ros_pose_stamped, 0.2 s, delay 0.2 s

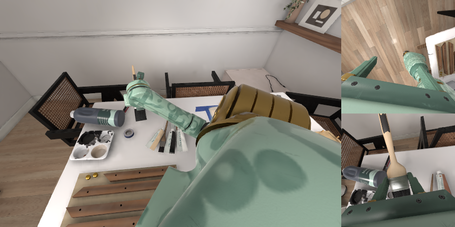R 478 -437 938, 53 -46 -72, -70 -71 -6, 50. L 386 433 1181, 0 0 -100, 0 -100 0, 110. Base. Head -62 45. Camera 110 -71 1362, 33 -62 -71, -88 -47 0
right_pose: {position: {x: 0.4779, y: -0.4369, z: 0.9383}, orientation: {x: 0.853, y: -0.361, z: 0.358, w: 0.118}}
right_gripper: {position: 0.0502}
left_pose: {position: {x: 0.3858, y: 0.4327, z: 1.1813}, orientation: {x: 1.000, y: 0.000, z: 0.000, w: 0.001}}
left_gripper: {position: 0.1100}
base: {forward: 0.0000, left: 0.0000, turn_left: 0.000}
head: {pan: -1.077, tilt: 0.792}

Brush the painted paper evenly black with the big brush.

right_pose: {position: {x: 0.3907, y: -0.4885, z: 0.9182}, orientation: {x: 0.862, y: -0.392, z: 0.303, w: 0.108}}
right_gripper: {position: 0.0403}
left_pose: {position: {x: 0.3858, y: 0.4327, z: 1.1815}, orientation: {x: 1.000, y: 0.000, z: 0.000, w: 0.000}}
